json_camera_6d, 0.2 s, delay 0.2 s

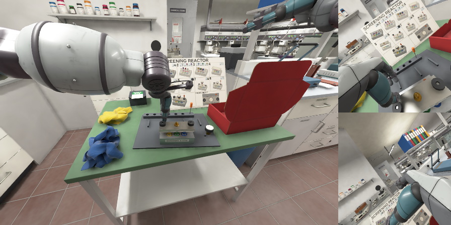R 266 -279 349, -71 -13 70, 61 -60 51, 119, tips 21 -14 152, 30 130 154, 6 130 155. L -20 12 534, 0 84 53, 3 53 -84, 30, tips 19 -34 153, 34 -85 155, 9 -85 154. Camera 404, 0 -84 -54
{"right": {"position": [0.266, -0.279, 0.349], "rotation": [-0.353, -0.786, -0.508, 0.615, -0.604, 0.507], "gripper": 0.119, "thumb": [0.021, -0.014, 0.152], "index": [0.030, 0.130, 0.154], "middle": [0.006, 0.130, 0.155]}, "left": {"position": [-0.020, 0.012, 0.534], "rotation": [1.000, -0.013, 0.022, 0.026, 0.535, -0.845], "gripper": 0.030, "thumb": [0.019, -0.034, 0.153], "index": [0.034, -0.085, 0.155], "middle": [0.009, -0.085, 0.154]}}

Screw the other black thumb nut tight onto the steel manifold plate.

{"right": {"position": [0.267, -0.279, 0.348], "rotation": [-0.352, -0.785, -0.509, 0.614, -0.604, 0.508], "gripper": 0.119, "thumb": [0.021, -0.014, 0.152], "index": [0.030, 0.130, 0.154], "middle": [0.006, 0.130, 0.155]}, "left": {"position": [-0.015, 0.033, 0.504], "rotation": [1.000, -0.014, 0.024, 0.028, 0.538, -0.842], "gripper": 0.033, "thumb": [0.022, -0.032, 0.154], "index": [0.034, -0.085, 0.155], "middle": [0.009, -0.085, 0.154]}}
